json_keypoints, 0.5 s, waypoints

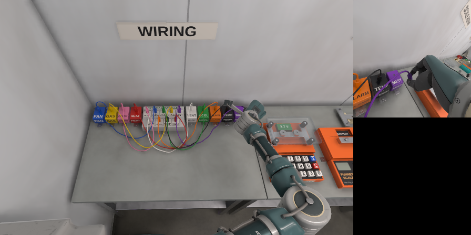R 642 -519 139, 39 -6 -92, 62 -72 31, 2, tips 15 35 124, 16 59 126, 6 45 63, -10 43 56, -22 42 51. Base. Camera 114 -176 910, 54 -2 -84, -2 -100 1
{"arm": {"points": [595.2, -511.9, 249.7, 634.9, -510.9, 135.9, 648.6, -526.7, 142.7], "thumb": [14.8, 34.9, 124.2], "index": [16.1, 59.0, 126.2], "middle": [6.1, 44.9, 63.0], "ring": [-10.4, 43.4, 56.1], "little": [-21.9, 41.6, 50.6]}, "base": [0.0, 0.0, 0.000]}

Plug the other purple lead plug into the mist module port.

{"arm": {"points": [627.8, -531.4, 229.9, 685.8, -512.5, 126.1, 693.7, -530.6, 129.2], "thumb": [17.6, 51.7, 118.3], "index": [19.0, 41.2, 119.1], "middle": [6.0, 45.0, 63.0], "ring": [-10.6, 43.7, 56.0], "little": [-21.2, 40.7, 52.4]}, "base": [-0.1, 0.1, 0.001]}
